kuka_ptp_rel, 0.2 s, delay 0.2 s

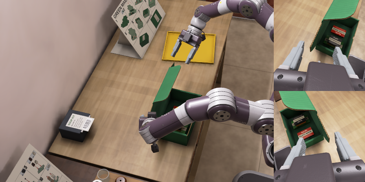R joints 19 42 13 75 -123 -65 56, 576 -191 231, 25 72 -65, 95 -31 2, 70. L joints 19 43 9 78 -123 -65 54, 577 187 233, 25 -72 -65, -95 -30 -4, 70. Torso joints 719. Base. Camera 201 1067 1489, 29 -60 -75, -93 -36 -7

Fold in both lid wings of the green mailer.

R: PTP_REL {A1 -2.11, A2 1.70, A3 0.68, A4 -0.71, A5 1.84, A6 2.17, A7 -0.80}
L: PTP_REL {A1 -2.32, A2 1.72, A3 0.77, A4 -0.79, A5 1.96, A6 2.32, A7 -0.76}
